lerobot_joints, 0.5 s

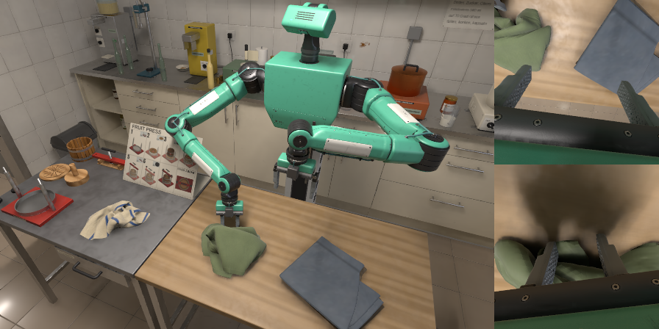R joints 56 41 -92 105 -135 64 -130, 524 -150 15, 24 10 -97, -41 91 0, 49. L joints 89 34 -82 106 -89 97 -108, 549 112 338, 0 0 -100, 0 100 0, 110. Torso joints 749. Camera 1311 291 985, -74 -34 -58, -41 91 0
{"right_j1.pos": 55.8, "right_j2.pos": 40.6, "right_j3.pos": -92.3, "right_j4.pos": 104.8, "right_j5.pos": -134.7, "right_j6.pos": 64.0, "right_j7.pos": -130.2, "right_grip.pos": 45, "left_j1.pos": 88.6, "left_j2.pos": 33.6, "left_j3.pos": -82.3, "left_j4.pos": 105.9, "left_j5.pos": -89.4, "left_j6.pos": 97.0, "left_j7.pos": -107.8, "left_grip.pos": 100, "t1.pos": 749.0}

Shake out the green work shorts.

{"right_j1.pos": 55.7, "right_j2.pos": 40.6, "right_j3.pos": -92.3, "right_j4.pos": 104.5, "right_j5.pos": -134.0, "right_j6.pos": 63.7, "right_j7.pos": -130.5, "right_grip.pos": 27, "left_j1.pos": 88.6, "left_j2.pos": 33.6, "left_j3.pos": -82.3, "left_j4.pos": 105.9, "left_j5.pos": -89.3, "left_j6.pos": 97.0, "left_j7.pos": -107.8, "left_grip.pos": 100, "t1.pos": 748.8}
